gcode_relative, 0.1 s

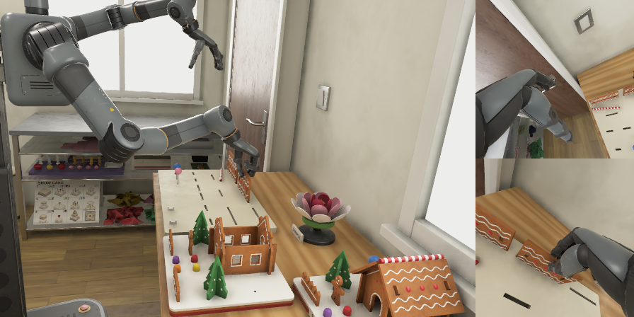R 646 -256 92, 0 0 -100, 97 -25 0, 2, tips 16 38 124, 24 56 124, 6 56 125, -13 40 65. L 606 36 428, 0 0 -100, -100 0 0, 96, tips 17 13 122, 29 -106 123, 6 -107 125, -18 -107 121. Base. Camera 28 -1312 513, 46 84 -29, 88 -46 8

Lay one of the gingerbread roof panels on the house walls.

T1 G91 G1 X-0.5 Y-0.9 Z6.3 A0.0 B0.0 C0.3 S0.0
T1 M100 (ring) 0.0 0.1 -1.4
